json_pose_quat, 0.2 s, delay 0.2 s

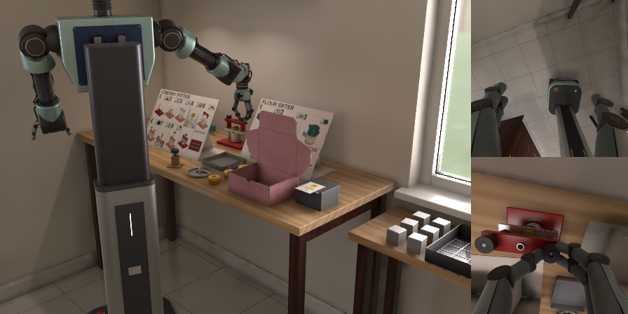R 410 -680 150, 0 0 -100, -83 -55 0, 17, tips 0 -17 145, 12 17 146, -12 16 146. L 472 211 159, 0 0 -100, 0 -100 0, 126, tips 0 75 145, 12 -74 147, -12 -74 147. Base. Camera -1878 270 796, 88 -35 -32, -37 -93 -1
{"right": {"position": [0.410, -0.680, 0.150], "rotation": [0.001, 0.881, -0.473, -0.001], "gripper": 0.017, "thumb": [0.000, -0.017, 0.145], "index": [0.012, 0.017, 0.146], "middle": [-0.012, 0.016, 0.146]}, "left": {"position": [0.472, 0.211, 0.159], "rotation": [0.001, -1.000, 0.000, 0.001], "gripper": 0.126, "thumb": [0.000, 0.075, 0.145], "index": [0.012, -0.074, 0.147], "middle": [-0.012, -0.074, 0.147]}, "base": [0.000, 0.000, 0.000]}

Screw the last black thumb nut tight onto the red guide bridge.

{"right": {"position": [0.412, -0.682, 0.150], "rotation": [0.000, 0.624, -0.781, -0.001], "gripper": 0.002, "thumb": [0.000, -0.012, 0.143], "index": [0.012, 0.012, 0.144], "middle": [-0.012, 0.013, 0.145]}}
